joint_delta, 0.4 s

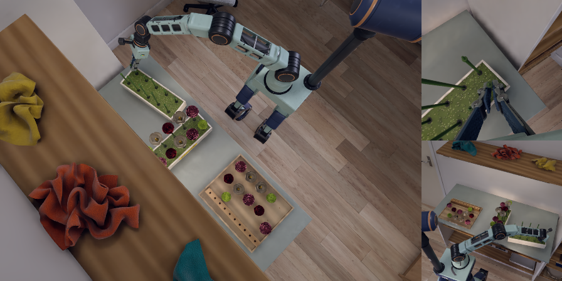R joints 58 54 -7 59 31 47 -54, 466 -625 138, 45 -20 -87, -42 -91 0, 7. Torso joints 302. Base. Camera 647 80 1260, -13 -12 -98, -66 75 0

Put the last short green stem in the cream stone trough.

R501503503504501492496493 B500500500
